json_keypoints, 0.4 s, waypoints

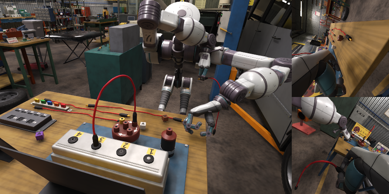R 356 201 130, 0 1 -100, 99 -12 0, 3, tips 24 41 134, 27 72 135, 9 56 78. L 820 194 37, 64 -3 -76, 6 100 0, 14, tips 24 -34 133, 26 -82 136, 9 -54 93. Base. Camera 1450 140 536, -85 -25 -47, -29 96 2
{"right": {"points": [355.7, 200.0, 250.3, 344.4, 202.2, 130.3, 367.3, 199.4, 130.3], "thumb": [24.4, 40.8, 133.6], "index": [26.9, 72.5, 134.9], "middle": [8.5, 55.9, 78.4]}, "left": {"points": [742.3, 197.8, 129.1, 820.5, 210.6, 37.3, 818.6, 176.7, 37.3], "thumb": [24.4, -33.9, 133.3], "index": [25.8, -82.2, 135.7], "middle": [8.6, -54.3, 92.7]}, "base": [0.0, 0.0, 0.000]}

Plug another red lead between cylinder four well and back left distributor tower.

{"right": {"points": [355.5, 199.6, 250.3, 345.8, 201.8, 130.3, 365.6, 199.3, 130.3], "thumb": [25.7, 49.3, 130.2], "index": [28.9, 64.3, 130.2], "middle": [8.6, 55.9, 78.5]}, "left": {"points": [742.2, 198.0, 129.3, 820.4, 210.8, 37.6, 818.5, 176.9, 37.6], "thumb": [24.3, -33.5, 133.2], "index": [25.8, -82.1, 135.6], "middle": [8.6, -54.2, 92.0]}}
